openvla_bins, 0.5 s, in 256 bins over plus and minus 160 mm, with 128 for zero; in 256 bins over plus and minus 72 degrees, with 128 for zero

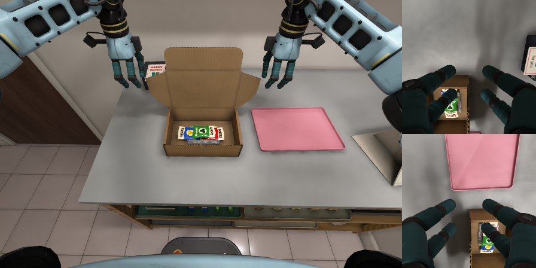R 219 -169 539, 0 59 81, -1 81 -59, 34, tips 19 -25 131, 19 25 131, -19 25 131, -19 -25 131. L -206 -171 541, 0 59 81, 3 -81 59, 34, tips 19 25 131, 19 -25 131, -19 -25 131, -19 25 131. Base. Head 1 55. Camera 1342, 0 -58 -82

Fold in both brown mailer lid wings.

105 131 126 129 132 134 42 128 135 128 128 121 128 128 122 128 128 134 128 151 130 126 129 126 126 51 128 123 128 128 133 128 128 134 128 128 122 128 128 128 128 128 128
